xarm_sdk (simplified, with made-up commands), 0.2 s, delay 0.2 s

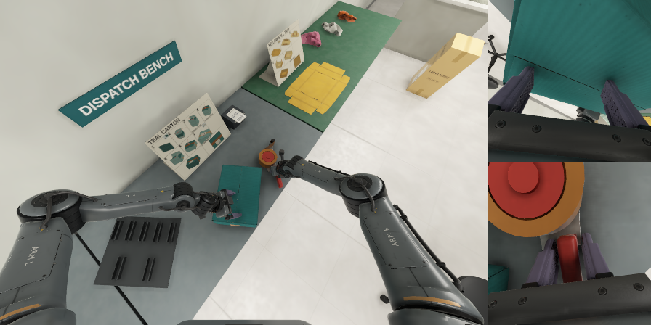R 609 -184 20, 38 9 -92, 22 -98 0, 35. L 379 43 152, 16 -51 -85, 96 29 0, 94. Base. Head 0 64. Camera 222 0 917, 44 0 -90, 0 -100 0
right.set_servo_cartesian([608.8, -184.1, 19.8, -179.9, -22.8, 12.5])
right.set_gripper_position(315)
left.set_servo_cartesian([378.9, 42.5, 151.8, 179.8, 32.2, 107.0])
left.set_gripper_position(850)
base.move(0.0, 0.0, 0.0)
head.move(-0.1, 64.2)

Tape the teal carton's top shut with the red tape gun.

right.set_servo_cartesian([607.9, -183.8, 19.6, -179.9, -22.8, 12.6])
right.set_gripper_position(0)
left.set_servo_cartesian([376.9, 43.5, 146.2, 179.9, 31.8, 107.2])
base.move(-0.1, -0.2, 0.0)
